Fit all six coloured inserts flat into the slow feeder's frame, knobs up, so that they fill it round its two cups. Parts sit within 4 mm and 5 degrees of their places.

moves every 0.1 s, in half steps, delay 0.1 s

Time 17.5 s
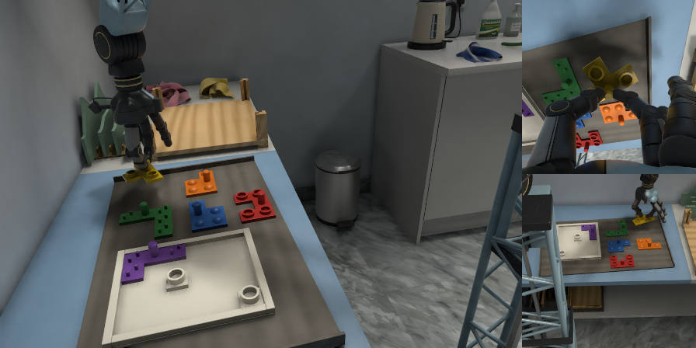C528 R421599465499600500505500600010t500481675i530603672m500515677r470604672e479438422

R526498397501514497500e479458442
R528498396501514497500i500498501r500496502e480462439
R528498394500514500500e482464438
R526500395500514500500
R526500397499514498500
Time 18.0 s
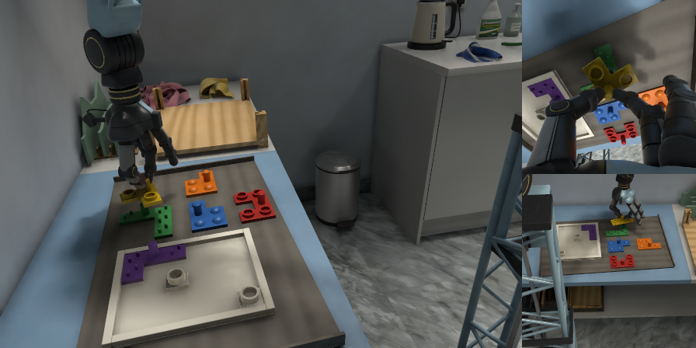C528 R429599436499600501518499598010t500481675i530598675m500515677r470596676e474426407

R526500397499516498500
R526500395499516498500
R528500394499514498500
R526498395500512500500
R526500397500512500500
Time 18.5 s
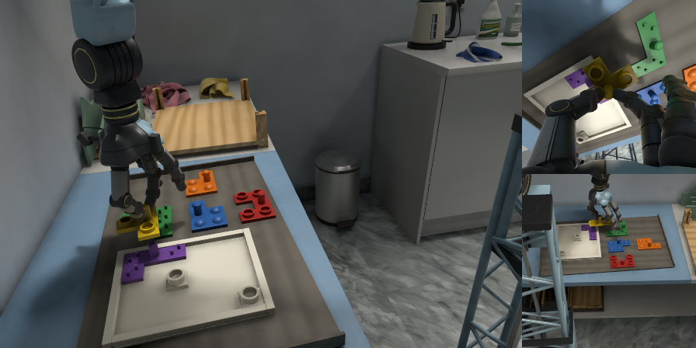C528 R437599408500600501532499595010t500481675i530598675m500515677r470595677e470421388

R526504397500512500500
R523516406499508498500
R519530423
R512538457
R505536485500500500500
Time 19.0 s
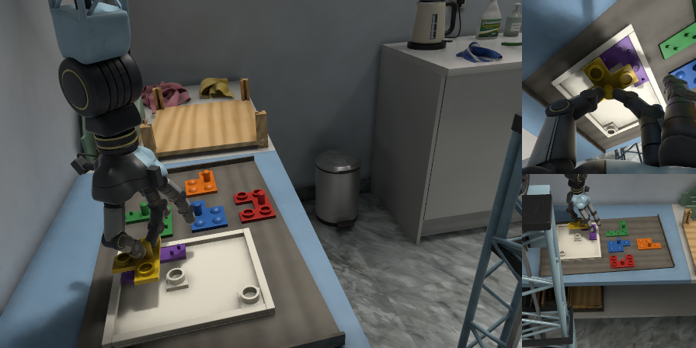C528 R443602383501600501540499592010t500481675i530598675m500515677r470595677e468421370

R501520497
R500506500
hold
hold
hold
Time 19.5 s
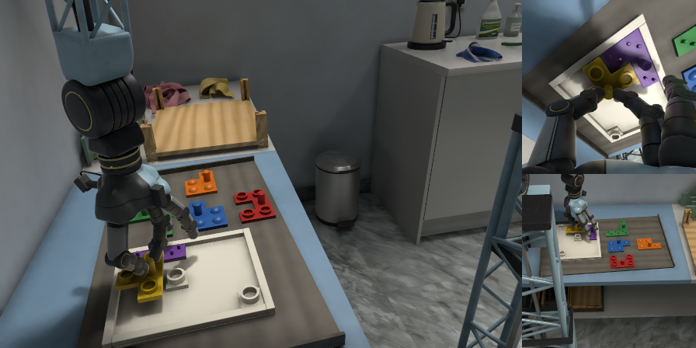C528 R444607381501600501540499592010t500481675i530598675m500515677r470595677e467425369

hold
R500500500501500502500
hold
hold
hold
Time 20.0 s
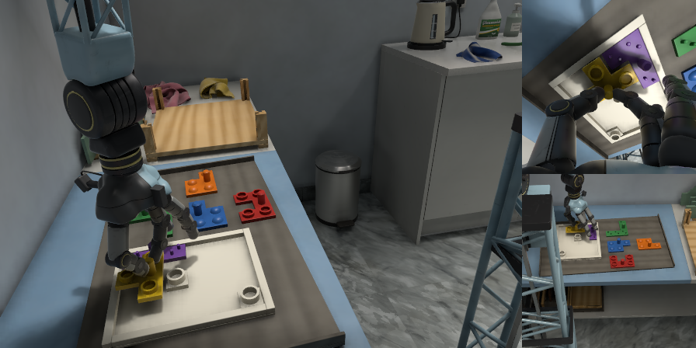C528 R444608381500600502540499592010t500481675i530598675m500515677r470595677e467425370

R500506500
R500514500503498501500
R502518499
R502516499
R503516501
